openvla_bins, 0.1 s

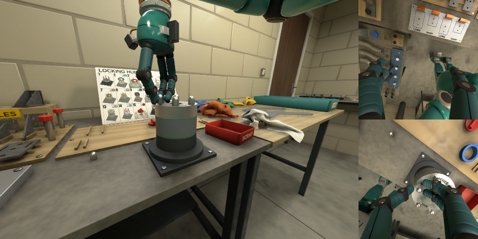R -45 -53 267, 0 97 26, 41 -24 88, 17, tips 0 -17 146, 12 16 147, -12 17 147. L -460 -192 -229, 0 97 26, 77 -17 62, 126, tips 0 75 145, 12 -74 147, -12 -74 147. Base. Head -40 15. Camera 1018, 0 -97 -26

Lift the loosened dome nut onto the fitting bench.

128 128 128 128 136 130 13 128 128 128 128 128 128 128 127 128 128 128 128 128 128 128 255 128 128 128 128 128 128 128 128 128 128 128 128 128 128
